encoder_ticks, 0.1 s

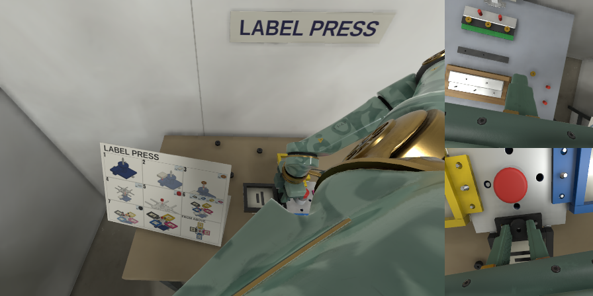R joints 13 90 -71 124 -147 52 168, 175 -418 124, 0 0 -100, -78 63 0, 23. L joints -30 67 52 131 113 -135 -68, 301 518 423, 30 30 -90, 71 -70 1, 0. Torso joints 516. Base. Head -43 49. Camera 79 -53 731, 48 -45 -76, -68 -73 0
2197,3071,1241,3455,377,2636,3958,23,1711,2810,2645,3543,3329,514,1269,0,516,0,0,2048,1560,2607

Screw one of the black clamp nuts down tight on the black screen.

2196,3072,1241,3455,377,2633,3965,0,1711,2810,2644,3544,3329,514,1269,0,516,0,0,2048,1561,2607
